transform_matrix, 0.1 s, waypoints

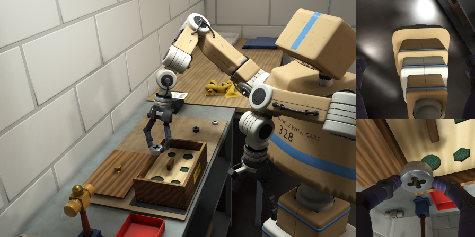R 428 -348 176, 31 8 -95, -26 97 -1, 37, tips 0 -26 145, 0 28 146. L 345 35 147, 0 0 -100, 0 -100 0, 126, tips 0 75 146, 0 -74 147. Camera 925 590 815, -48 -75 -45, -83 56 -6
right matrix: -0.914 -0.262 0.309 0.428 -0.251 0.965 0.075 -0.348 -0.318 -0.009 -0.948 0.176; gripper: 0.037; thumb: 0.000 -0.026 0.145; index: 0.000 0.028 0.146
left matrix: 1.000 0.000 -0.001 0.345 0.000 -1.000 0.002 0.035 -0.001 -0.002 -1.000 0.147; gripper: 0.126; thumb: 0.000 0.075 0.146; index: 0.000 -0.074 0.147

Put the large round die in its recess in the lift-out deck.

right matrix: -0.930 -0.159 0.331 0.453 -0.151 0.987 0.050 -0.314 -0.335 -0.004 -0.942 0.156; gripper: 0.023; thumb: 0.000 0.009 0.128; index: 0.000 -0.022 0.117
left matrix: 1.000 0.000 -0.002 0.345 0.000 -1.000 0.001 0.035 -0.002 -0.001 -1.000 0.147
